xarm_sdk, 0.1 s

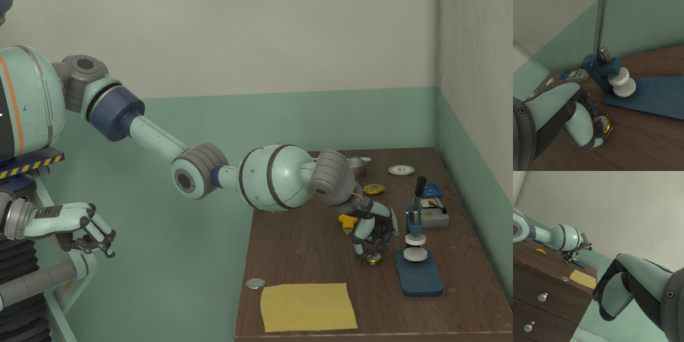R 500 -2 123, 28 49 -83, 63 56 54, 0, tips 21 44 80, 18 46 124, 6 44 75, -10 40 66. L 679 450 6, 0 1 -100, 4 -100 -1, 5, tips 18 -32 106, 18 -61 107, 6 -43 74, -10 -41 66. Camera 1538 -554 680, -71 61 -35, 66 75 -6
right.set_servo_cartesian([500.4, -2.4, 123.0, 146.8, -8.8, 137.2])
right.set_gripper_position(0)
right.move_thumb(21.3, 44.1, 80.2)
right.move_index(17.5, 45.9, 123.8)
right.move_middle(6.2, 43.5, 74.5)
right.move_ring(-9.9, 40.2, 66.2)
left.set_servo_cartesian([679.1, 449.6, 5.8, -179.7, -0.1, 2.4])
left.set_gripper_position(43)
left.move_thumb(17.5, -32.4, 106.2)
left.move_index(18.0, -61.4, 107.4)
left.move_middle(6.4, -43.1, 73.8)
left.move_ring(-9.9, -40.7, 65.6)

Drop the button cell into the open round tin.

right.set_servo_cartesian([500.4, -2.5, 123.2, 146.8, -8.8, 137.2])
right.move_thumb(21.4, 44.5, 80.1)
right.move_index(16.8, 47.8, 124.3)
right.move_middle(6.5, 43.5, 74.6)
right.move_ring(-9.9, 40.2, 66.1)
left.set_servo_cartesian([679.1, 448.7, 3.3, -179.7, -0.1, 2.4])
left.set_gripper_position(30)
left.move_thumb(17.5, -32.4, 107.2)
left.move_index(18.0, -61.4, 108.4)
left.move_middle(6.4, -43.1, 74.8)
left.move_ring(-9.9, -40.7, 66.6)
